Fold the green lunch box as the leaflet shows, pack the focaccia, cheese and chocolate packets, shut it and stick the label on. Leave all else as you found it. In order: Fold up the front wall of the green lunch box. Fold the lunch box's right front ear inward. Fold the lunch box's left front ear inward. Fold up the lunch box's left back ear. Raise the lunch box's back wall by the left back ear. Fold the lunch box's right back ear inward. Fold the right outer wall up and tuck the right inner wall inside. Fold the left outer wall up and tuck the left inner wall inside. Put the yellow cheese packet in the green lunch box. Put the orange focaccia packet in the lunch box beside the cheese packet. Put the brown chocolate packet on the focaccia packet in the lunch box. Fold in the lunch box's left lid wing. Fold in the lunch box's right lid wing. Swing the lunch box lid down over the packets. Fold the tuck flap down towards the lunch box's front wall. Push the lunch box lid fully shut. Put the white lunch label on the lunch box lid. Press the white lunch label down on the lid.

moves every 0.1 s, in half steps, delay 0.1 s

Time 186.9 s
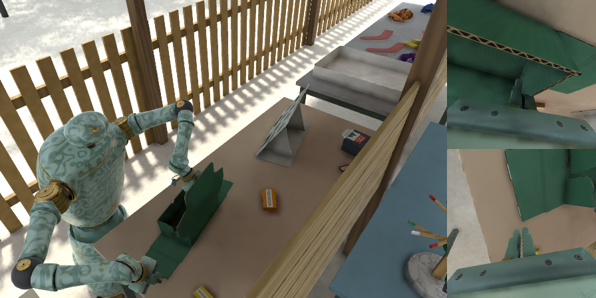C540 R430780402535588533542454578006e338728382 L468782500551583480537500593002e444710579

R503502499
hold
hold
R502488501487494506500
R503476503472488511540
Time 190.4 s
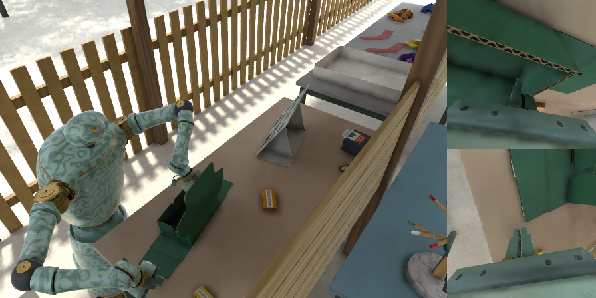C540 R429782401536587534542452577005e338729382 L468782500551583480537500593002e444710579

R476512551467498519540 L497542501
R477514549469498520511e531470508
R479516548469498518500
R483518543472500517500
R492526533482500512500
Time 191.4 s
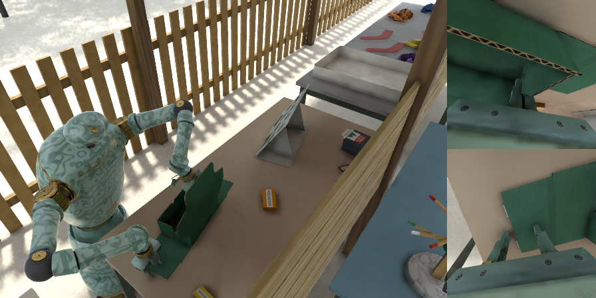C540 R422789418517599501548491587050e350722385 L468782500551583480537500593002e444711579

R516508521 L498542499
R514508520
R512508518
hold
hold
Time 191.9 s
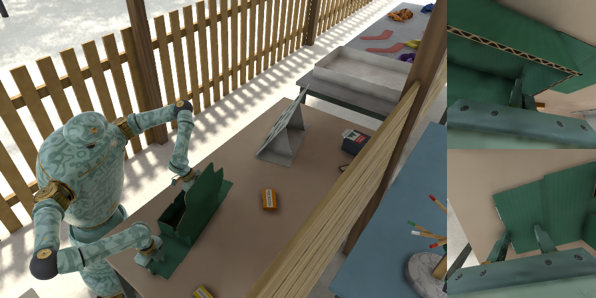C540 R424789421516599499548493587052e354722386 L468782500551583480537500593002e444711579

R511502515
R511496515
R511488515
R512480518
R514474518
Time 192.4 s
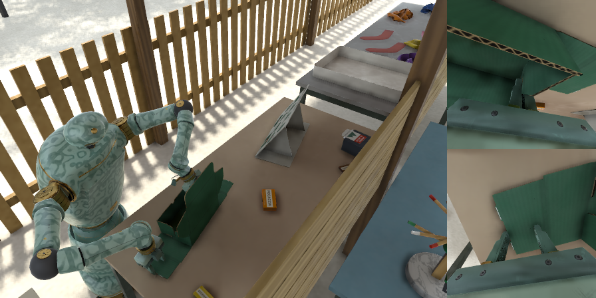C540 R424787421516599500548493587052e354721387 L468782500551583480537500593002e444711579

R516470521
R519466524
R521462529
R525462535
R527464540506498496488
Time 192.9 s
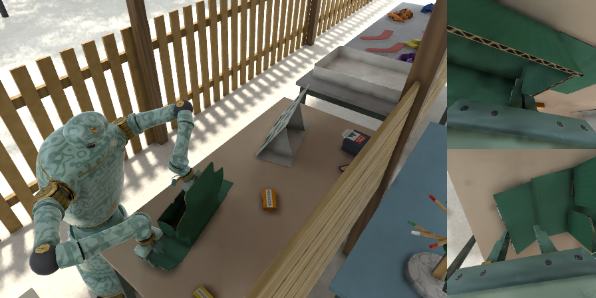C540 R425778424516599500548492587051e355717388 L468782500551583480536500593002e444711579

R527466540508498495500
R523472535511500494460
R505482504514504492468
R482492468514506492500
R469496447512508490500
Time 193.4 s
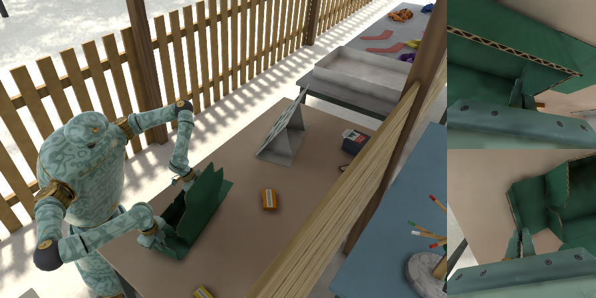C540 R428771430521598507548484586006e357715389 L468782500551583480537500593002e444711579

R468498445513510488500
R473506447515512489500
R476516446517512489500
R477522448517510489500
R480524458517510489500
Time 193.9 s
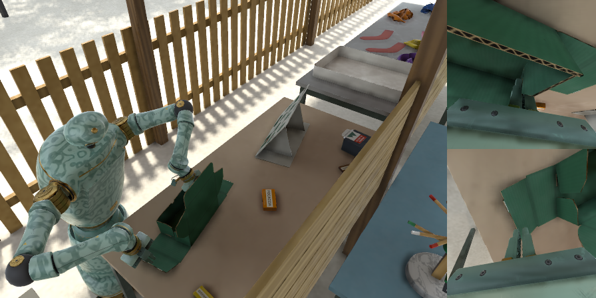C540 R420772416532593518553466578006e337722382 L468782499551583479537500593002e444711579

R490516475511506494500
hold
hold
R504502500 L504504500500500500500
hold
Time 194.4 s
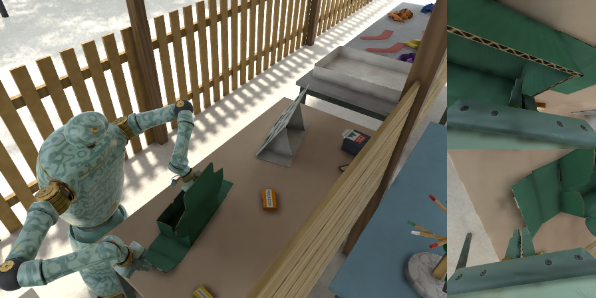C540 R418775412537590523554459573006e328726381 L468782499551583479537500593002e444711579

hold
hold
hold
R492530493508504495500
R487554484514508491500
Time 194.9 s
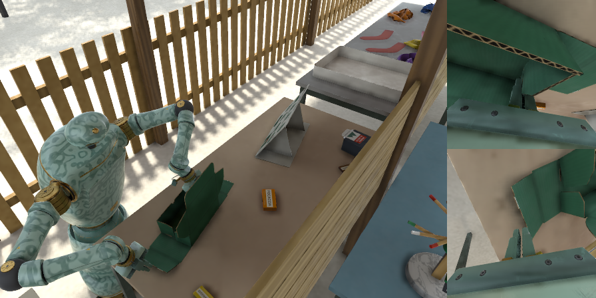C540 R418775412537590523554458573006e328726381 L469782499551583480537500593002e444710579

R487544484511506494500
hold
L499504502
hold
hold
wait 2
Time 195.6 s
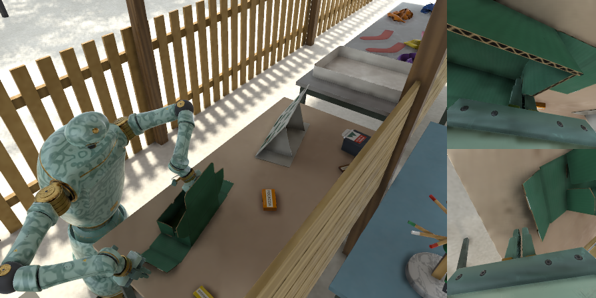C540 R416782410542587528555452569006e323730381 L469782499551583480537500593002e444710579

R497500501
hold
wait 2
R508522518503500499500
R518538537505502498500
R526532549506500496500
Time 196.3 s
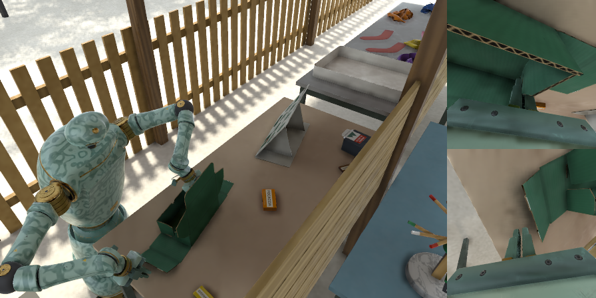C540 R417783411542586528554451568006e323730381 L469782499551583480537500593002e444710579

R527510551506496496500
R523490545505492498500
R520476542502490501500
R521468545499490502500
R524462550497488501500
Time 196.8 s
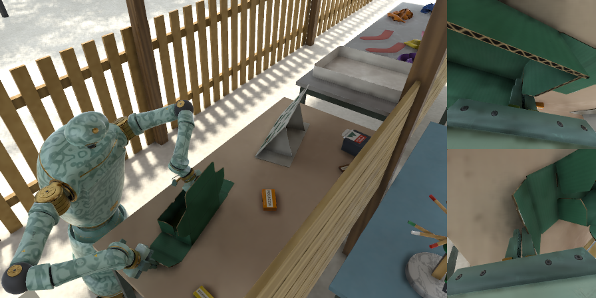C540 R423784422542584533551447568005e331731381 L469782500552583481535500594002e444710579

R524462550497486501500e548476508
R522462549497486501500
R520466548497488503500
R515472544497490503526
R513480533495492502500
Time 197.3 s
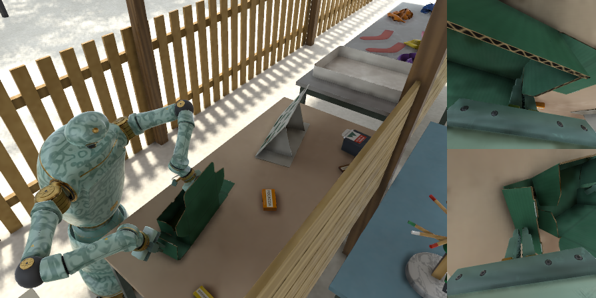C540 R428774434537586536544450575005e343726383 L469782500552583480536500593002e444710579

R509490521496496500540
R510496519497500501523
R512500524497500503513
R516500530495500502500
R518500537495500502496
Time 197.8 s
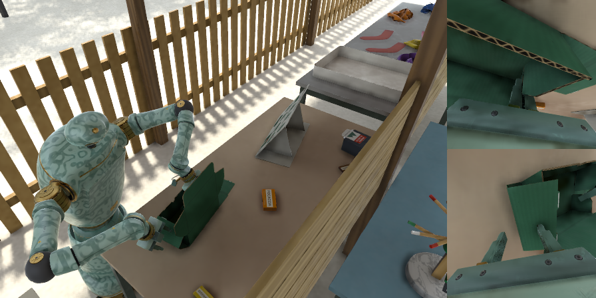C540 R431772441534588534543454578064e350723385 L469782499552583480537500593002e444710579

R521500540495500502500
R521498540495500502486
R520496538495500502500
R518494532494500504492
R513494527492500505500
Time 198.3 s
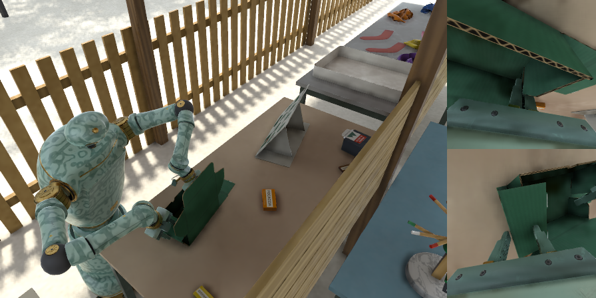C540 R436771450532590530544458580048e361720390 L469782499552583480537500593002e444710579

R511496521492500503500
R506498513493500502500
R503504503493500502497
R503512499483502500500
R505520498472504496495
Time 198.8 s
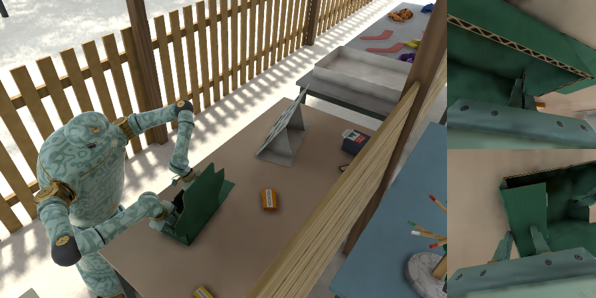C540 R439770454529593523545465582038e368717395 L469782499551583480537500593002e444710579

R507526494464504493500
R508528490462506494493
R506540483462506492500
R509544482464504488490
R502534484469502486493
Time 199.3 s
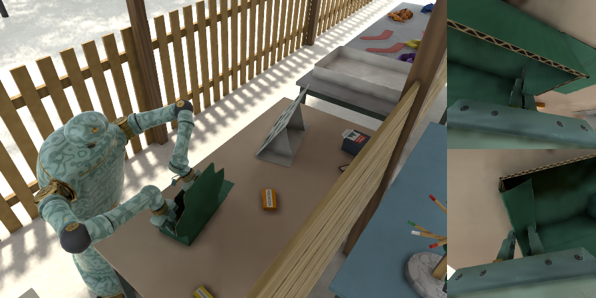C540 R440776453535594494547487587027e375711402 L468782499551583480537500593002e444710579

R499538485475502488495
R496536483483500494496
R492528482
R491518486
hold
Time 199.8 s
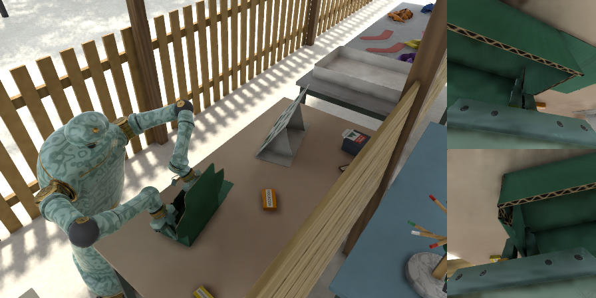C540 R440783450543587478547499588015e379710406 L468781499551583479538500593002e444710579

R496506494499502502500
hold
hold
hold
R498512495
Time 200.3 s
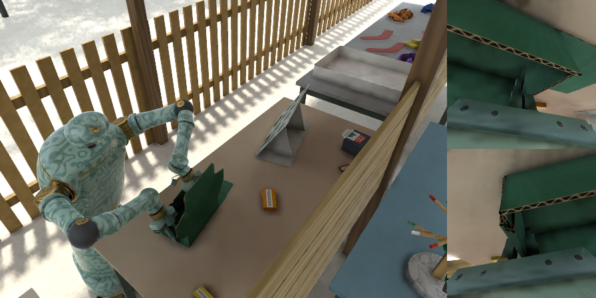C540 R440784449543587477548499588015e379710405 L468781499551583479538500592002e444710579

R499520497499500502497
R499518497499500502496
hold
R498512495499500502497
hold
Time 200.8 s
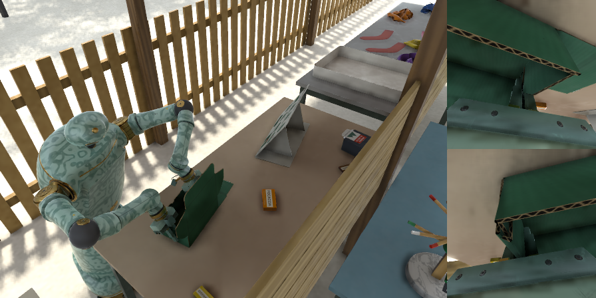C540 R440785450543588478547499588012e379711406 L468781499551583479538500592002e444710579

hold
hold
R498520495
R498528495
R498536495500500500500
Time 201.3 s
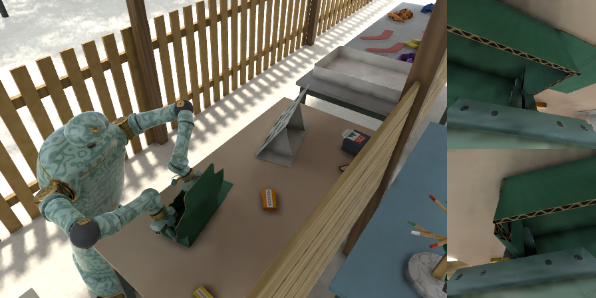C540 R440785450543588477548500588010e379711406 L468781499551583479538500592002e444710579

R498542495
R498542495
hold
hold
hold
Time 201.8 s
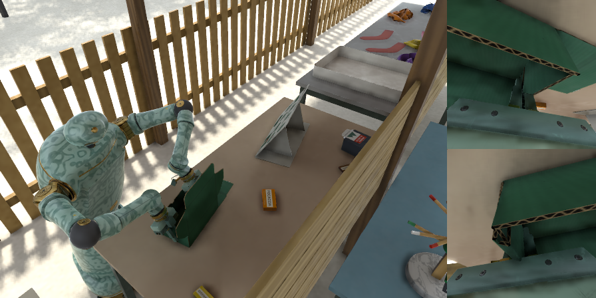C540 R440786450541589478548499588010e380712406 L468781499551583479538500592002e444710579

hold
R501538492
R500540489
hold
hold
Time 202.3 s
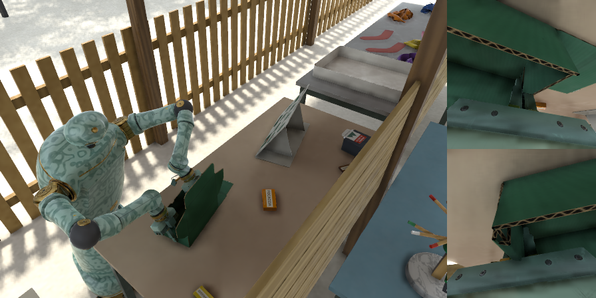C540 R440787450540589479548499588010e380713406 L468781499551583479538500592002e444710579

hold
hold
R500542489
R499544487
R499546487
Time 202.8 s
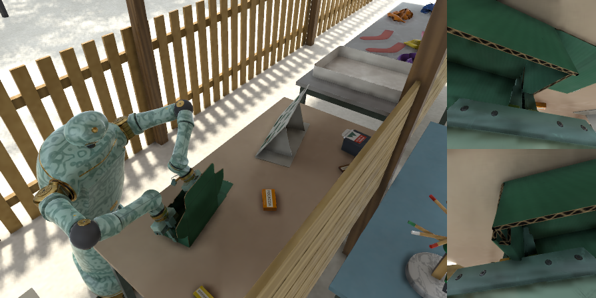C540 R440787450540589479548499588010e380713406 L468781499551583479538500592002e444710579

hold
hold
hold
hold
R501530487
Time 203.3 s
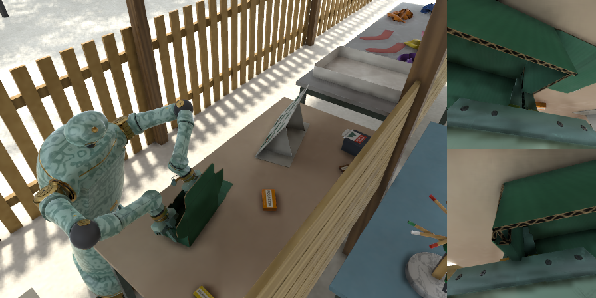C540 R439787450539590480548499588010e380713406 L468781499551583479538500592002e444710579

R502518488
R504504491
R505494493
R503494493
R502496494
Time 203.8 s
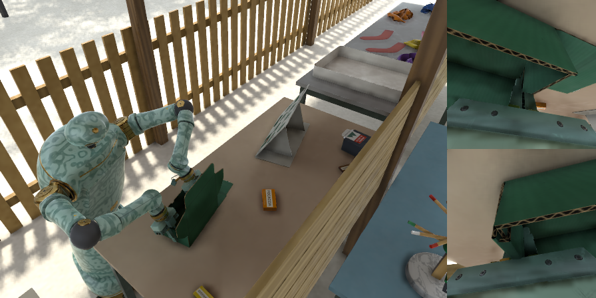C540 R440786450539589478548500588010e380712406 L468781499551583479538500592002e444710579

R500500496498500493497
R499500497
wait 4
R499508497
R499516497
R499524497499498497500
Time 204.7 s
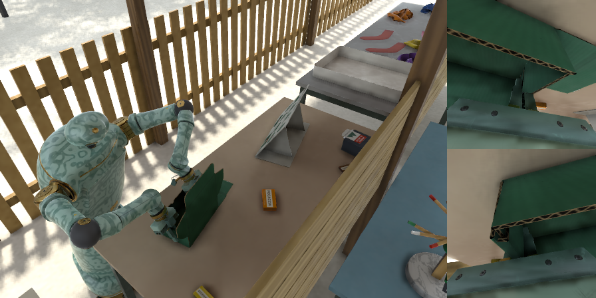C540 R440786449541588477549500587009e380711406 L468781499551583479538500592002e444710579

R499530497
R499538497
R497544497
R497544497
hold
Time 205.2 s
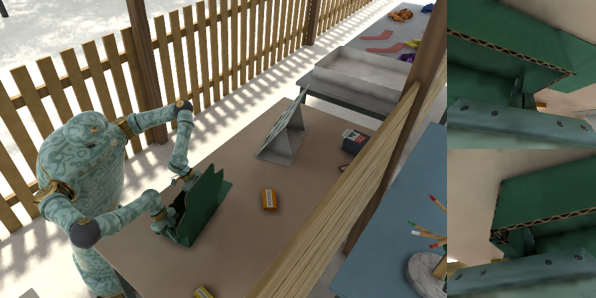C540 R440786449542588477549500587009e380712406 L468781499551583479538500592002e444710579

hold
R498544495499498497504
R496544494
hold
hold
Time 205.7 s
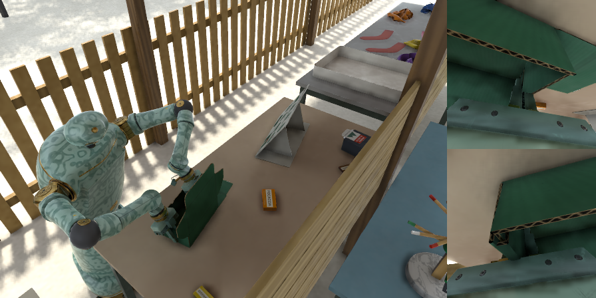C540 R440787450540589479548499588013e380713406 L468781499551583479538500592002e444710579

hold
hold
hold
R498542489
R498548489
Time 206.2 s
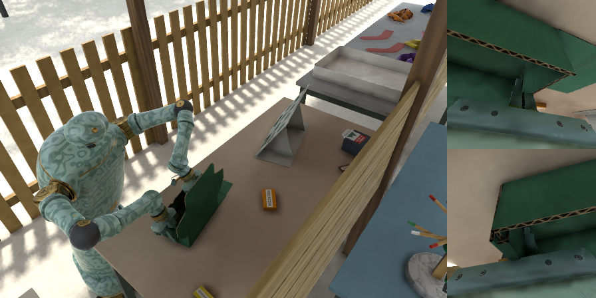C540 R440787450539590480548498588013e379713405 L468781499551583479538500592002e444710579

hold
hold
hold
hold
hold
R498544484484500492514
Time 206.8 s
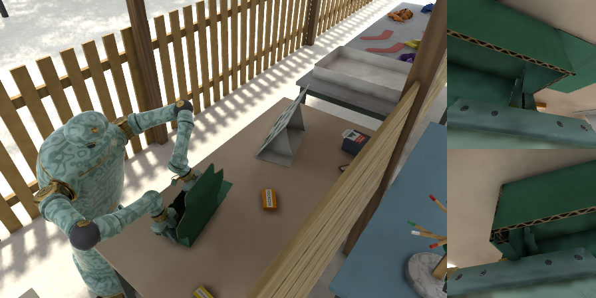C540 R440787450539590481548498588013e379713405 L468781499551583479538500592002e444710579

R496542481478500496500
R496538481475498497500
R498536484475498497500
R499536487481500495500
hold
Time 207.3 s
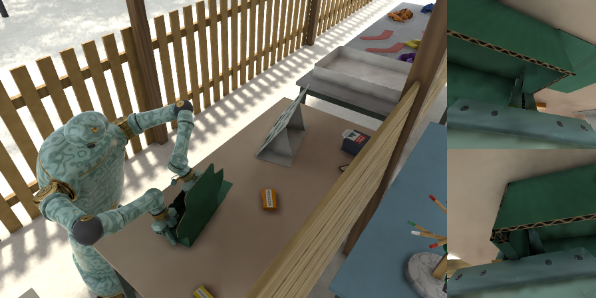C540 R439787449534590473547508588027e382711409 L468781499551583479538500593002e444710579

R500536489
R500536489
hold
hold
hold
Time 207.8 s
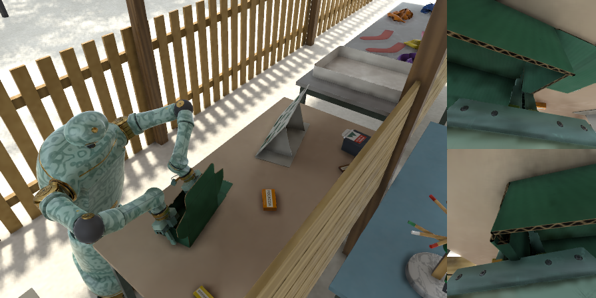C540 R439787449534590472547510588027e382710410 L468781499551583479538500592002e444710579

R500538489491500490497
R501540492493500491500
R499540491493500491500
R500540489491500490497
hold
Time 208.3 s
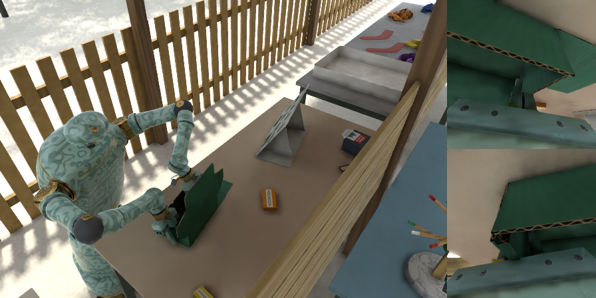C540 R439787449535590473547508588024e382711409 L468781499551583479538500592002e444710579

R500540489490500492497
hold
R500540489490500492497
hold
R498540489488502491497
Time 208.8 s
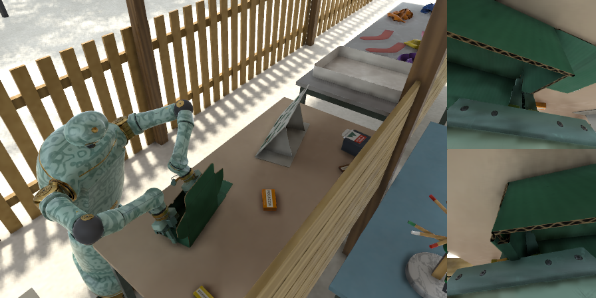C540 R439787449535590474547508588016e382711409 L468781499551583479538500592002e444710579

hold
R499540487488502493497
hold
hold
hold
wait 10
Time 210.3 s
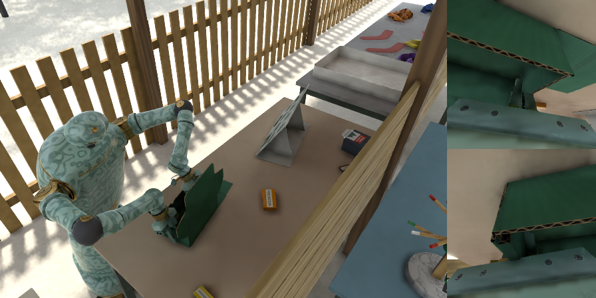C540 R439787449536590475546506589013e381711408 L468781499551583479538500592002e444710579

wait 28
R498542484
R498544484
hold
R496544483486504492497
hold
hold
R496544481485504494500
hold
hold
R496542483482504495529
R496540483480504497533
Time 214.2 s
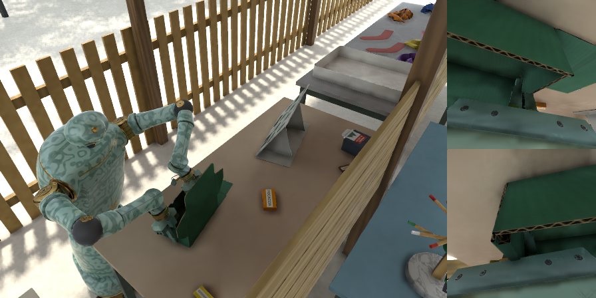C540 R439787449536590475546506589011e381711408 L468781499551583479538500592002e444710579

R495540481475504499500
R493542478470504501500
R490542475466506504500
R492542476466506504500
hold
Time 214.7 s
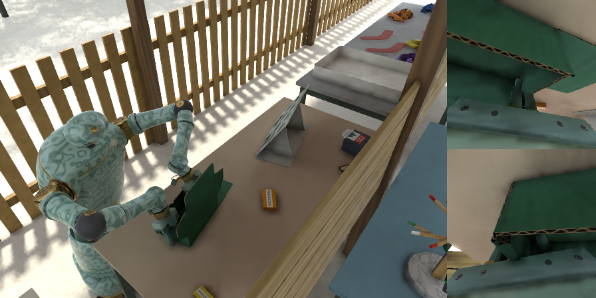C540 R439787448532589466544517588045e383709412 L468781499551583479538500592002e444710579

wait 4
R497544486484504496500
hold
hold
R497542490492504493497 L504504501
R500542494500504489496 L500502500500498500514
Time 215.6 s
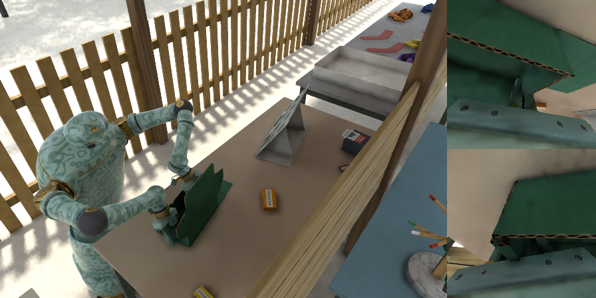C540 R438787447531588464544520587044e385708414 L468781499551583479538500592002e444710579

R501538496506504485500
R503536497506504483497 L502502501501500503500
R502536494504504484500 L508498507505504510500
R503536493501502487497 L512494513509510521500
R501536492 L512492513511514526500
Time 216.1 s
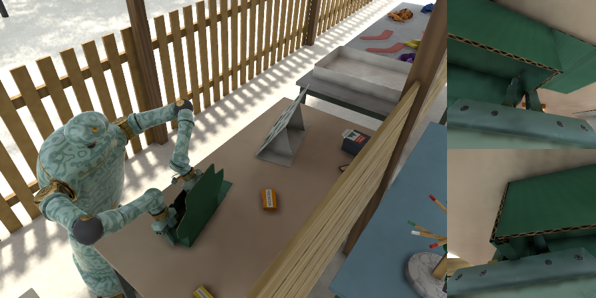C540 R439787449536589474547506588034e381710408 L468781501547586480540500592016e444710580

R501536492493502491497 L510488512511516526500
R500536489 L505476510513510528500
R500538489492502493497 L496462509515504529500
L489452506516502530500
R498538489492502493497 L488452504515502527500
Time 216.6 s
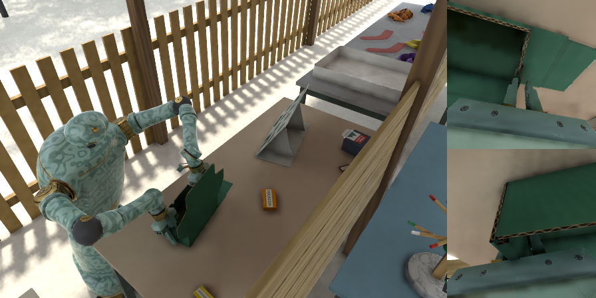C540 R439787449537590475547505588028e381711408 L468772504520597489548500588016e442705580

L491468501511500517500
R500536489492502493497
R500536489
R500536489493502491497
hold
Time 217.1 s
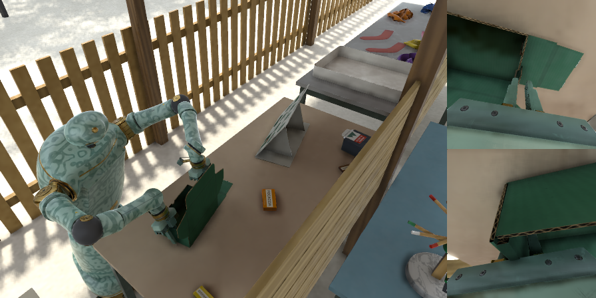C540 R439787449536590475547506588019e381711408 L467768505512599493548500588016e441703578

R500536489493502491497
L501502496499500502500
hold
R500538489492500493497 L503502499
hold
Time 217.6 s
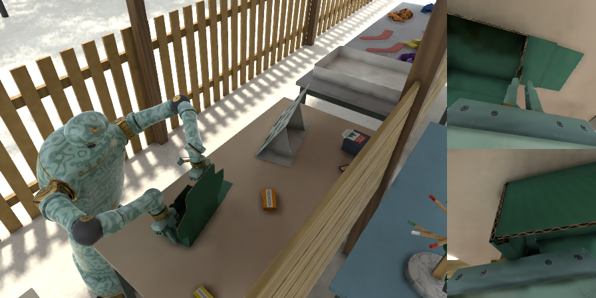C540 R439787449537589475547505588014e381711408 L467768505512599493548501588016e441703578

R498540489492502493497
R498542489
R499542487492502493497
R499544487
R499546487490500494500 L503504497
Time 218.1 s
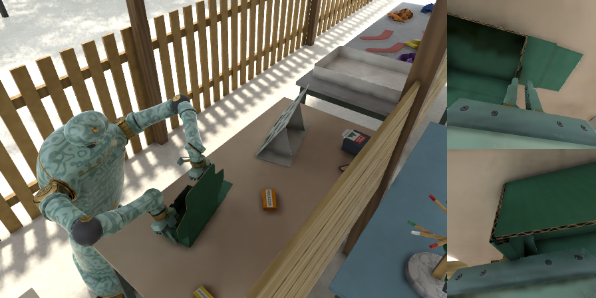C540 R439787450537590476547504588010e381711407 L467768505512599493548501588016e441703578

hold
R499548487490500494496
R499548487490500494508
R497548486487498495508
hold
hold
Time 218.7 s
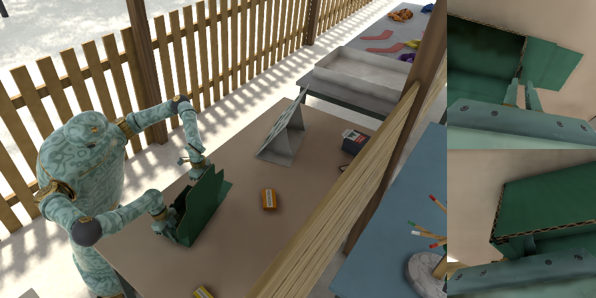C540 R439787450538590476548503588010e381711407 L467768505512599493548501588016e441703578

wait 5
R499542487487500495522
R497536486484500496525
R498536484479500498500
R498536484477500500500
R496538483476500501500
